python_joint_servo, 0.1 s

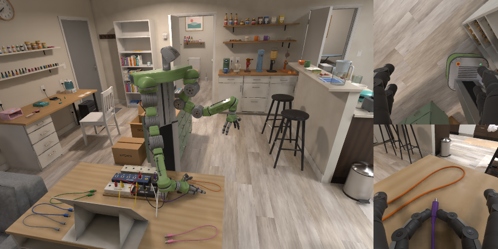R joints 22 18 27 25 96 -112 13, 554 -159 808, 14 87 -47, 99 -16 0, 126, tips 18 -83 143, 18 83 143, -18 8 146, -18 -14 148. L joints 34 -40 95 63 73 -163 129, 363 385 980, 0 0 -100, 0 -100 0, 126, tips 18 74 147, 18 -74 147, -18 -74 147, -18 74 147. Torso joints 732. Base. Camera 1382 -831 1775, -73 54 -43, 61 79 -4
right.servo_j([0.389, 0.321, 0.470, 0.432, 1.667, -1.947, 0.220])
right.gripper.move(0.126)
right.move_thumb(0.018, -0.083, 0.143)
right.move_index(0.018, 0.083, 0.143)
right.move_middle(-0.018, 0.008, 0.146)
right.move_ring(-0.018, -0.014, 0.148)
left.servo_j([0.588, -0.692, 1.653, 1.094, 1.278, -2.842, 2.260])
left.gripper.move(0.126)
left.move_thumb(0.018, 0.074, 0.147)
left.move_index(0.018, -0.074, 0.147)
left.move_middle(-0.018, -0.074, 0.147)
left.move_ring(-0.018, 0.074, 0.147)
torso.move(0.732)
base.move(0.000, 0.000, 0.000)

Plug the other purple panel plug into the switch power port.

right.servo_j([0.390, 0.296, 0.500, 0.443, 1.673, -1.959, 0.240])
right.move_index(0.018, 0.082, 0.143)
right.move_middle(-0.018, -0.012, 0.136)
right.move_ring(-0.018, 0.004, 0.141)
left.servo_j([0.588, -0.693, 1.654, 1.094, 1.278, -2.842, 2.260])
